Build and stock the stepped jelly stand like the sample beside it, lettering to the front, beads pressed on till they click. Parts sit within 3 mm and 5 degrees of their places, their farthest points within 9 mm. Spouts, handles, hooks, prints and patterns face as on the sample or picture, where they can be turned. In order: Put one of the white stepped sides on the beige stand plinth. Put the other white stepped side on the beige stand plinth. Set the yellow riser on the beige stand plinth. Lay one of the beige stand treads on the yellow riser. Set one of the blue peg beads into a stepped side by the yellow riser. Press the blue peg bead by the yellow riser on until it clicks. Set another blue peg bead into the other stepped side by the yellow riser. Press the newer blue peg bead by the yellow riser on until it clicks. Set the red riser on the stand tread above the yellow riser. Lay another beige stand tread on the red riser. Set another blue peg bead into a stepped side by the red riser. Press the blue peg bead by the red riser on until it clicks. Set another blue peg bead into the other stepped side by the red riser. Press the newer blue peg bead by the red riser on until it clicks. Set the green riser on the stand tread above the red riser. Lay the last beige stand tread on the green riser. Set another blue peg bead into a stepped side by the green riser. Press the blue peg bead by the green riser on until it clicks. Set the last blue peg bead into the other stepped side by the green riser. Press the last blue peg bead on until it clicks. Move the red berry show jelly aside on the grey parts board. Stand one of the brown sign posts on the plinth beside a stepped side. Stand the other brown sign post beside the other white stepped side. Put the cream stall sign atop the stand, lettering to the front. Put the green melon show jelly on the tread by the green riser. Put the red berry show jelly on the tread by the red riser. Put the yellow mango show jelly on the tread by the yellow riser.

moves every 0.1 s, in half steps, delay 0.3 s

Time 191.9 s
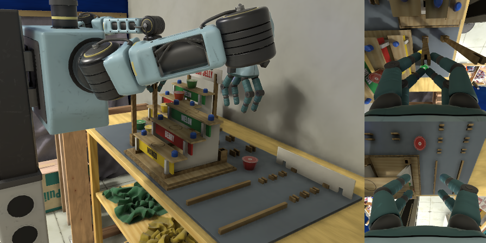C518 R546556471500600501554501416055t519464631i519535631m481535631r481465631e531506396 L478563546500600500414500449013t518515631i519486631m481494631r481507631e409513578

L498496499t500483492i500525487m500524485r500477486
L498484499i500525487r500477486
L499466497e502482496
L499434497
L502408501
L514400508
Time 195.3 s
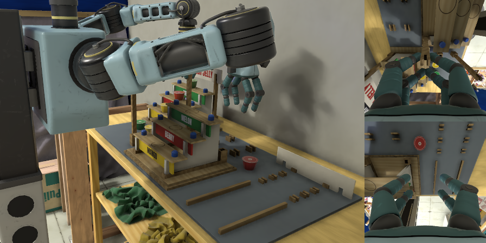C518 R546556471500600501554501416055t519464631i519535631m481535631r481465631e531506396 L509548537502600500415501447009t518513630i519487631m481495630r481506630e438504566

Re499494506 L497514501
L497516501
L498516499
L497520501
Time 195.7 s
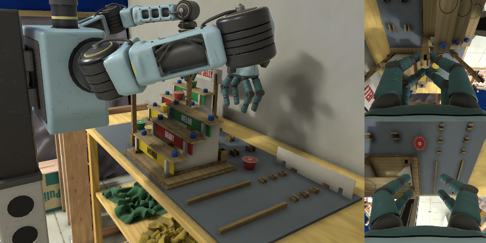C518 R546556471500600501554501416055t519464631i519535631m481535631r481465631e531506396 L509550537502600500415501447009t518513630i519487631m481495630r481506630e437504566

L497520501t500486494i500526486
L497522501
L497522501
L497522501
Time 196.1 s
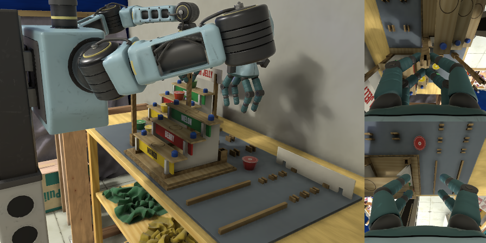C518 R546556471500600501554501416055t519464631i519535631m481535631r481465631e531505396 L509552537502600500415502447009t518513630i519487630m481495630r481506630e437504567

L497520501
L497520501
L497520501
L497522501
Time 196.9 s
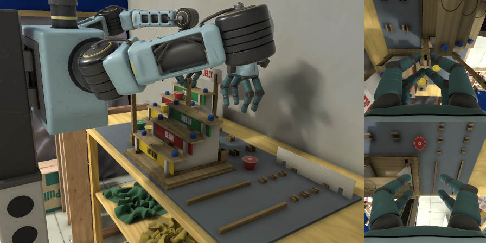C518 R546556471500600501554501416055t519464631i519535631m481535631r481465631e531505396 L509556537502600499415502447009t518513630i519488630m481495630r481506630e437506567

L497520501
L497522501
hold
hold
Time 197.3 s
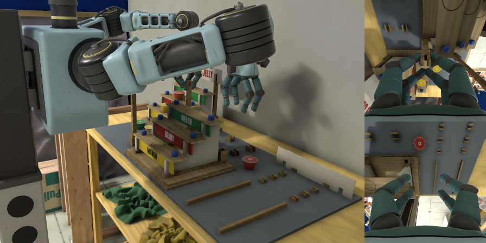C518 R546556471500600501554501416055t519464631i519535631m481535631r481465631e531505396 L509558537502600499415502447009t518513630i519488630m481495630r481506630e437507568

hold
R503500493 L497506501t500487495i500522489m500520488r500480489
R511500481 L497502501t500495498i500509496m500509496r500491496
R524500460 L497498501t500501500i500499500m500499500r500501500
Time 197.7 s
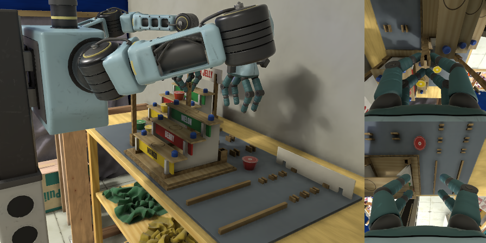C518 R546556471500600501554501416055t519464631i519535631m481535631r481465631e531505396 L509560537502600499415502447009t518513630i519488630m481495630r481506630e437508568

R536498441 L498494499t500503500i500497500m500497500r500503500
R547498422 L498484499t500504500i500496500m500495500r500505500
R554498410 L498468499t500515500i500485500m500481500r500518500
R552500409 L496448498t500515500m500481500r500518500
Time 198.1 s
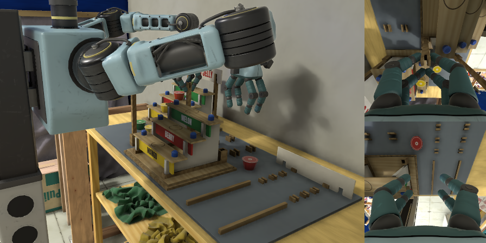C518 R550556466500600501554501416055t519464631i519535631m481535631r481465631e530507391 L509559537502600499415501447013t518515630i519486630m481493631r481508631e437507568

R547500420 L492434499t500508500i500490500m500484500
R534500441 L472438499i500496500r500508500
R524498460 L449452498m500496500
R511498479 L416470497
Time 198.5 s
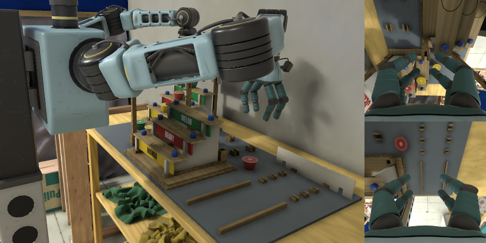C518 R559556451500600501554501416055t519464631i519535631m481535631r481465631e527511381 L509552537502600500415501447040t518529630i519473631m481477631r481524631e437505567

L390482496
R496498498498500499500 L372492495e409500535
L366498493e401504532
L364506492500500504500e399512528
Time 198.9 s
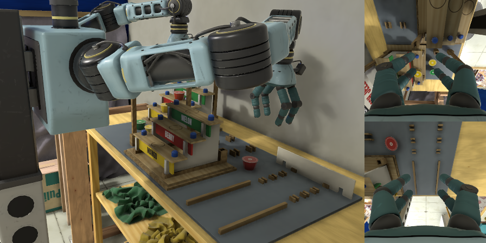C518 R563556446500600501554501416055t519464631i519535631m481535631r481465631e526512379 L497546537502600500415502447039t518527630i519473631m481473631r481527631e428503571

Re500492504 L366512493e401520523
L377520493e405526518
L392526493498500504500e415528511
L424532494
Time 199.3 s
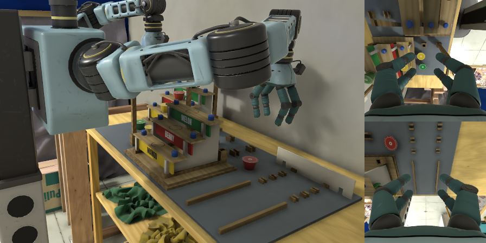C518 R562556446500600500554500416055t519464631i519535631m481535631r481465631e526512379 L475546535502600501415502447039t518527630i519473631m481473631r481527631e411504576

L454532496
L479524498
hold
hold
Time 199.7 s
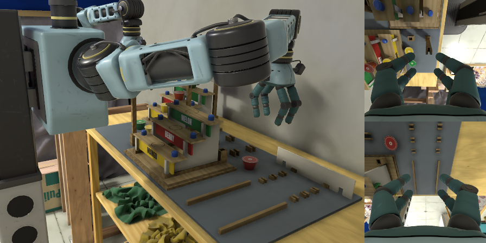C518 R562556446500600500554500416055t519464631i519535631m481535631r481465631e526511379 L461551534502600500415502447039t518527630i519473631m481473631r481527631e398509578

hold
hold
hold
hold
L498508499t500496500i500504500m500505500r500495500
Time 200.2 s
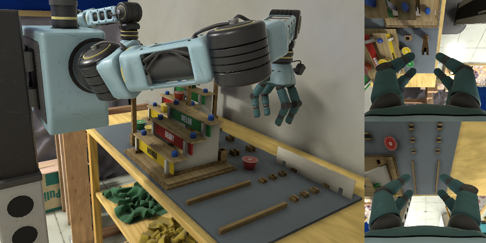C518 R562556446500600500554500416055t519464631i519535631m481535631r481465631e526511379 L460552534501600500415501447039t518527630i519473631m481473631r481527631e398509578

L498518499
L498536499
L498548499t500496500i500504500m500505500r500495500
L498548499i500504500m500505500r500496500
L500536500t500496500r500496500
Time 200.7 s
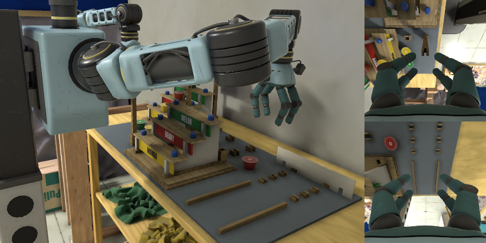C518 R562556446500600500554500416055t519464631i519535631m481535631r481465631e526511379 L460555534501600500415500447032t518524630i519476631m481477631r481523631e398510578

L498520499t500497500i500504500m500505500r500496500
Lt500497500i500504500m500505500r500496500
Lt500497500r500496500
Lt500497500i500504500m500505500r500496500
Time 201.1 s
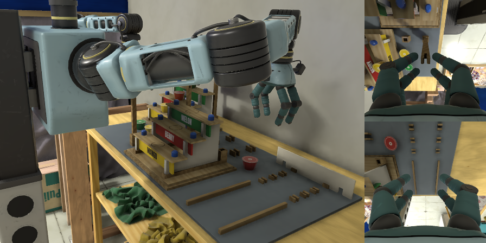C518 R562556446500600500554500416055t519464631i519535631m481535631r481465631e526511379 L460562534500600500415500447024t518520630i519480631m481482631r481518631e398513579

Lt500497500m500505500r500496500
Lt500497500i500504500r500496500
Lt500502500m500505500r500496500
Li500504500m500505500r500496500
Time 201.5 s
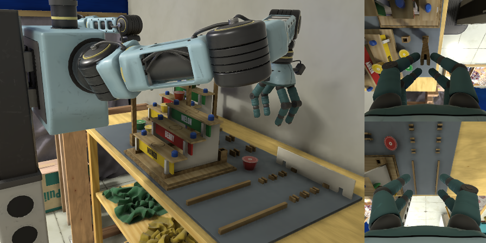C518 R562556446500600500554500416055t519464631i519535631m481535631r481465631e526511379 L460562534501600500415500447016t518516630i519484630m481487631r481514631e397513579

Li500499500m500505500r500496500
Lm500505500r500501500
Lt500497500i500505499m500505498r500495498
Lt500490497i500515494m500513493r500487493
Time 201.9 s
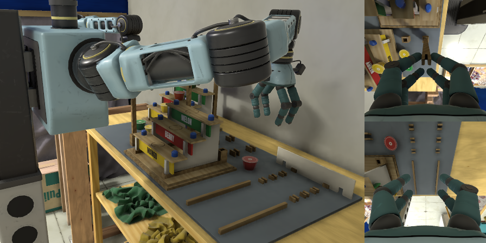C518 R562556446500600500554500416055t519464631i519535631m481535631r481465631e526511379 L460562534501600500415501447015t518518630i519487631m481492631r481510631e397513579

Lt500497500i500504500m500501500r500496500
Lt500502501i500497501
hold
Lt500501500i500501500
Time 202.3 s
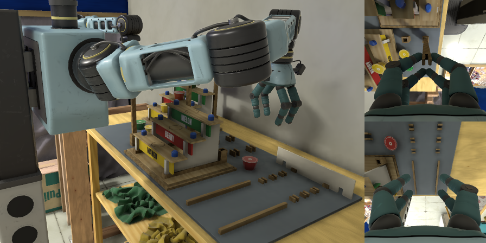C518 R562556446500600500554500416055t519464631i519535631m481535631r481465631e526511379 L460562534501600500415501447014t518517631i519487631m481494631r481508631e397513579

Lt500493498i500511496m500511495r500490495
L498498499t500486495i500521491m500520489r500481490
L498484499t500483493i500525487m500525484r500476485
L496464498r500477486
L496430498t500484493m500524485r500477486
L498402499e508462492
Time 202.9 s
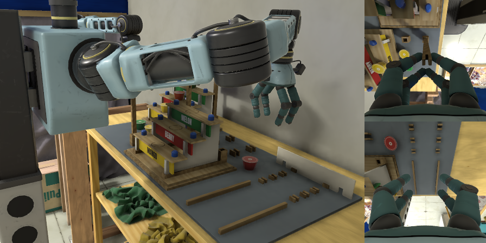C518 R562556446500600500554500416055t519464631i519535631m481535631r481465631e526511379 L460562534501600500415500447010t518515630i519490630m481496631r481506631e397513579

L503378499e516452489
L510366498e526444485
L521362496e543440481
L537366494e559436475
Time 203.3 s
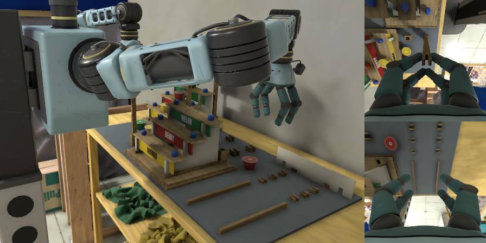C518 R562556446500600500554500416055t519464631i519535631m481535631r481465631e526511379 L460547534501600500415501447009t518515630i519490630m481496630r481506630e398508577

L562380492e574434469
L585398491e582428457
L610426488e586426446
L626452485e590432437
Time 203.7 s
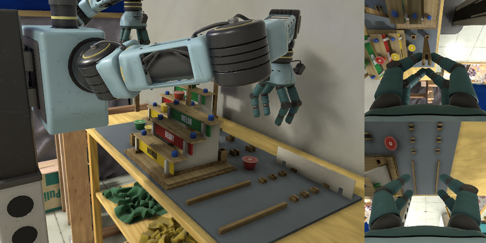C518 R562556446500600500554500416055t519464631i519535631m481535631r481465631e526511379 L466524534501600500415500447009t518515630i519490630m481496630r481506630e407497574

L633474479e601450432
L636486471e609470429
L634492457e614484423
L628496444e614492412
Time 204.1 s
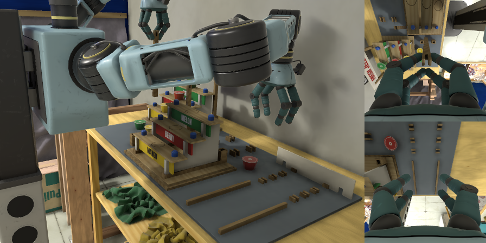C518 R562556446500600500554500416055t519464631i519535631m481535631r481465631e526511379 L486514531499600499415499447009t518515630i519490630m481496630r481506630e422486564

L620496428e611498400
L612496416e606504385
L604498405e599512371
L595508400
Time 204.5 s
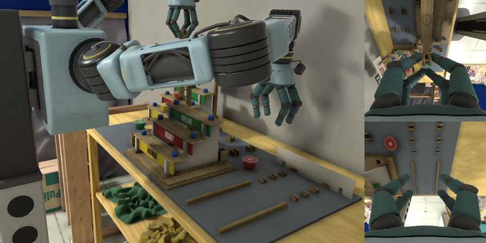C518 R562556446500600500554500416055t519464631i519535631m481535631r481465631e525511379 L509513523499600500415499447009t518515630i519490630m481496630r481506630e441484549

L584532401
L574560410
L557592429
L544614447
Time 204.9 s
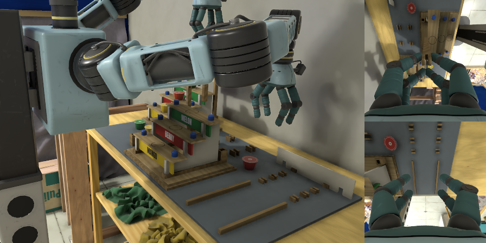C518 R562556445500600500554500416055t519464631i519535631m481535631r481465631e525511379 L526514506499600500415499447009t518515630i519490630m481496630r481506630e457487527

L527624468
L515622480
L504600491
L498572495
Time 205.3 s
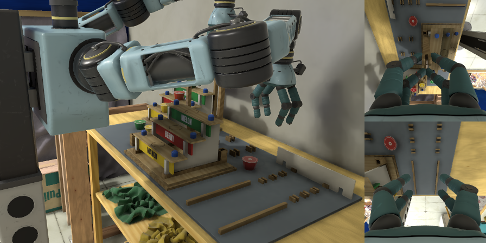C518 R562556445500600500554500416055t519464631i519535631m481535631r481465631e526511379 L535531496500600500415500447009t518515630i519490630m481496630r481506630e464495519

L496540498
hold
hold
hold
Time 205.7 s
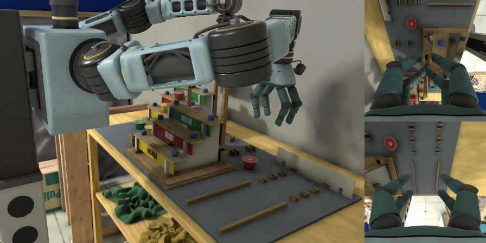C518 R562556446500600500554500416055t519464631i519535631m481535631r481465631e526511379 L536545495500600500415500447009t518515630i519490630m481496630r481506630e465500524

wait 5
L495498502
hold
hold
L495498502
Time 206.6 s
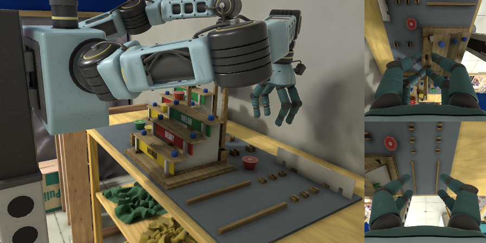C518 R562556446500600500554500416055t519464631i519535631m481535631r481465631e526511379 L536546495500600500415500447009t518515630i519490630m481496630r481506630e465500524

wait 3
L497504501500498500500
L498508504500496500500
L498512504
L498512504
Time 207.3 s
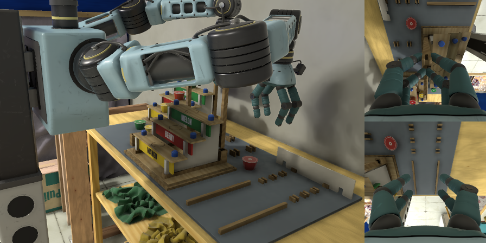C518 R562556446500600500554500416055t519464631i519535631m481535631r481465631e526511379 L536546495501600500415500447009t518515630i519490630m481496630r481506630e465500525

L497512501
L496510500
L496510500
L496512500
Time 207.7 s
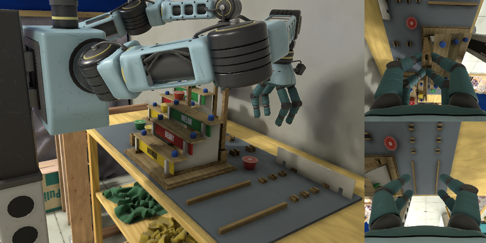C518 R562556446500600500554500416055t519464631i519535631m481535631r481465631e526511379 L536548495500600500416500445009t518515630i519490630m481496630r481506630e465501525

L497514501
L497516501
L497518501
L497520501
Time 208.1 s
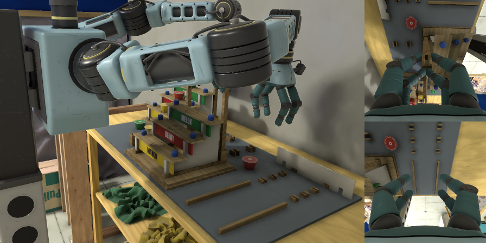C518 R562556445500600500554500416055t519464631i519535631m481535631r481465631e526511379 L536549495501600500416500445009t518515630i519490630m481496630r481506630e465501526

L497520501
L497522501
L497522501
L497522501
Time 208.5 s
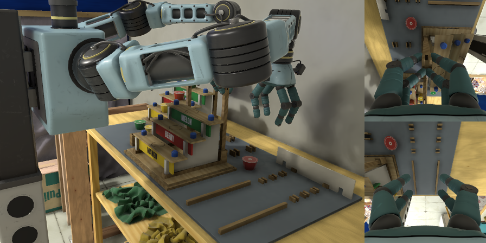C518 R562556445500600500554500416055t519464631i519535631m481535631r481465631e526511379 L536551495501600499416500445009t518515630i519490630m481496630r481506630e466502527

L497520501
L497520501
L497520503
L497522503e501502498
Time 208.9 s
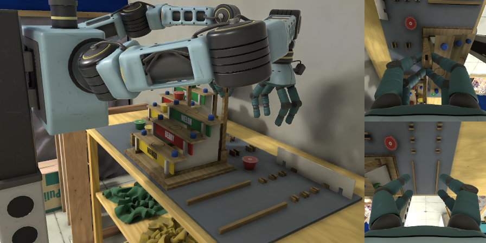C518 R562556445500600500554500416055t519464631i519535631m481535631r481465631e526511379 L536554495501600499416500445009t518515630i519490630m481496630r481506630e466503527

L497522503
L497522501
L497520501
L497520501
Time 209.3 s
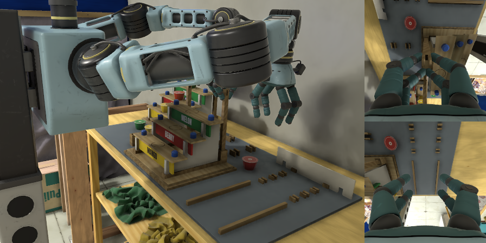C518 R562556445500600500554500416055t519464631i519535631m481535631r481465631e526511379 L536556495501600499416500445009t518515630i519490630m481496630r481506630e466503527

L497520501
L497522501
hold
L496514500
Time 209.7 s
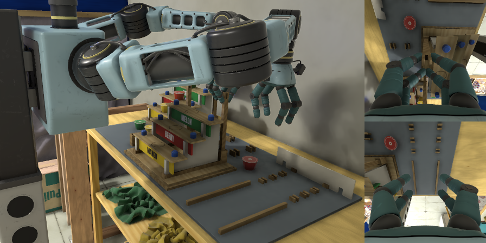C518 R562556445500600500554500416055t519464631i519535631m481535631r481465631e526511379 L536558495501600499416500445009t518515630i519490630m481496630r481506630e466504528

hold
hold
hold
R508506508500506500500t500508500i500492500m500492500r500508500 L497508501t500490497i500516493m500516492r500484492
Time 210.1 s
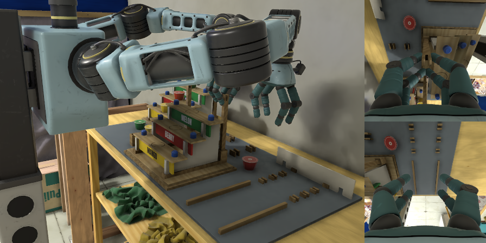C518 R562556445500600500554500416055t519464631i519535631m481535631r481465631e526511379 L536559495501600499416501445009t518515630i519490630m481496630r481506630e466504528

R520514515501514498500t500512500i500488500m500488500r500512500 L497504501t500498499i500504498m500504498r500496498
R541530526502530496500t500512500i500488500m500488500r500512500 L497502501t500502500i500498500m500498500r500502500
R556540537502546494500t500502500i500496499m500497500r500503500 L497498501t500504500i500497500m500497500r500504500
R565548541505562493500t500505499i500491498m500491499r500509499 L497490501t500506500i500493500m500491500r500509500
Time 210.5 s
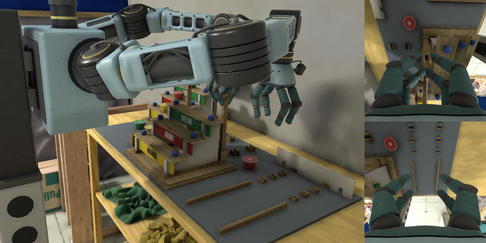C518 R564557446500600500551500414044t519470631i519531631m481530631r481470631e526511380 L536559495501600499416500445010t518515630i519489630m481496631r481507631e466504528

R566548544506570492500t500502500i500497500m500498500r500502500 L497476501t500511501i500489501m500484500r500513500
R563546540508574491500t500506499i500493499m500493499r500507499 L495450502t500508501i500491501r500512500
R560542539509576489500t500501501i500500501m500500501r500500501 L489430504t500502501
R558542538511576490500t500502499i500496499m500496499r500505499 L474428519t500497500m500495500
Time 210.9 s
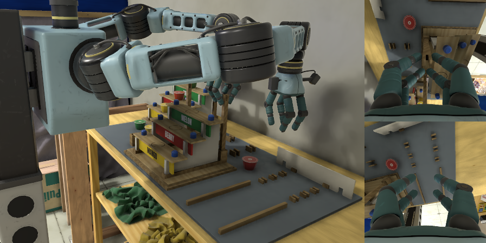C518 R574565453503600502522501402028t519477631i519522630m481522631r481478631e530512388 L536558495500600500416500445022t518522630i519483630m481488631r481514631e466504527

R558542538511578490500t500499501i500502501m500502501r500498501e516508555 L454440537
R558544538512576492500m500501500 L429458563
R557544540514576493500 L411470581
R559548540514576493500r500499500 L397482593
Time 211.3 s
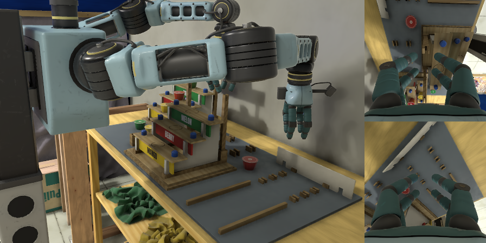C518 R585573459509600504478506403024t519479631i519519630m481520630r481481631e533513397 L533547498501600500416501445030t518523631i519478631m481478631r481522631e463498530

R560554539514576493500 L392488595e410480607
R560562537514570493500 L391492597e405486599
R555566534516562494500 L391496597e400494590
R541560526511546494500 L391496597e397504582
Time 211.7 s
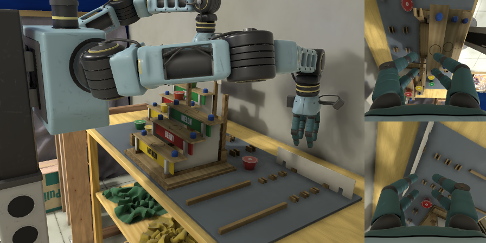C518 R596581466514599507438514423027t519478632i519521631m481521631r481479631e535517407 L518543512502600500416501445029t518523631i519477631m481478631r481522631e450493549

R523548517508528497500 L391498597e392512573
R508528508503514497500 L391496597
L392496595
L395496592500500504500
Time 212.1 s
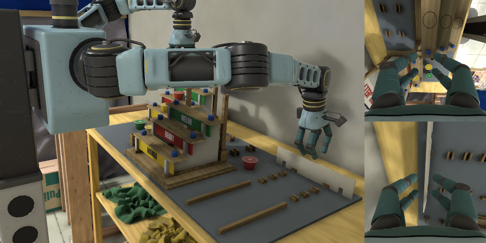C518 R604592471518598508418520446027t519478632i519521631m481521631r481479631e536524418 L500542529502600500416501445029t518523631i519477631m481478631r481522631e431492564

L405498583
L425498568
L447498547e445516511
L469500526
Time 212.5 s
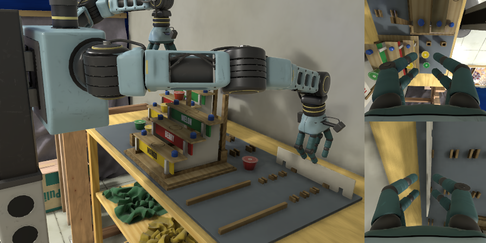C518 R604593472519598509417521448027t519478632i519521631m481521631r481479631e536525419 L483541544501600500416501445029t518523631i519477631m481478631r481522631e412498573

hold
hold
hold
hold
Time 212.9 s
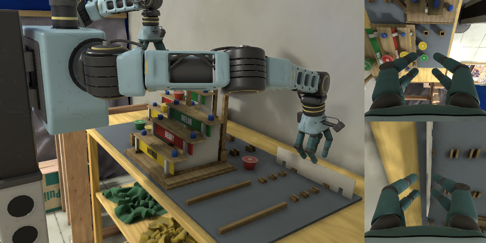C518 R604593472519598508417521448027t519478632i519521631m481521631r481479631e536525419 L476541551500600500416500445029t518523631i519477631m481478631r481522631e404500575

hold
hold
L499498497
hold
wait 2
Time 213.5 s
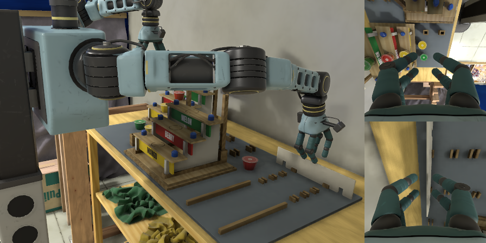C518 R604593472519598508417521448027t519478632i519521631m481521631r481479631e536525419 L476541551500600500416500445029t518523631i519477631m481478631r481522631e404500575

R496506498t500506499i500494499m500496500r500505500 L498500499
R496516498
R496530498t500506500i500494500m500496500
R498540499t500505500i500495500m500496500r500505500
R498538499t500505500i500496500m500496500r500505500
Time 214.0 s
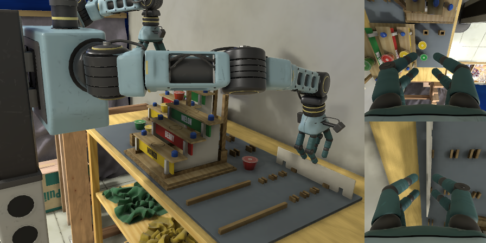C518 R604594472519598508417521448020t519482631i519518631m481519631r481482631e536525419 L476541551500600500416500445029t518523631i519477631m481478631r481522631e405500575

R496530498t500505500i500495500m500496500r500505500
R496516498t500505500i500495500m500496500r500505500
Rt500505500m500496500r500505500
Rt500505500i500495500m500496500r500505500
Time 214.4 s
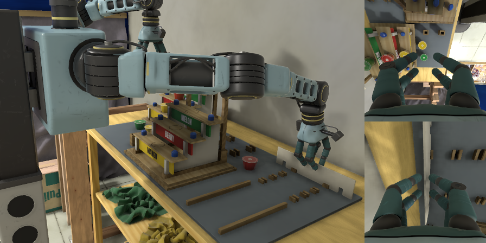C518 R604601472519598508417520448009t519488631i519513631m481515631r481487631e535528420 L476541551500600500416500445029t518523631i519477631m481478631r481522631e405500575

Rt500505500i500495500m500496500r500505500
Rt499500500i500500499m500496500r500505500
Ri500500499m500496500r500501500
Rt500510495i500485493m500487494r500513493
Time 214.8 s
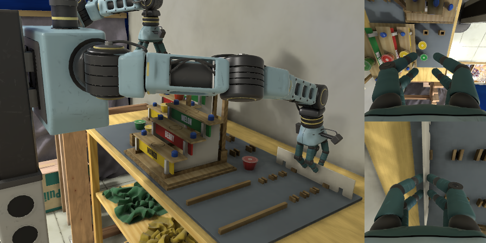C518 R604602471519598508417521448001t519493632i519510632m481511631r481492631e535529420 L476541551500600500416500445029t518523631i519477631m481478631r481522631e405500575

Rt500520489i500471483m500474484r500526483
Rt500527483i500463474m500465474r500535473
Rt500525484m500466475r500534474
Ri500465475m500467476
R498496499
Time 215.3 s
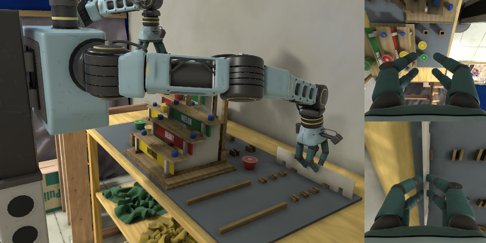C518 R604602471519598508417520448000t519494631i519508630m481508630r481494630e535529420 L476541551500600500416500445029t518523631i519477631m481478631r481522631e405500575

R498484499
R497464501500496500500
R486436507496480498500
R470414515492460499500
R451402523487442499500
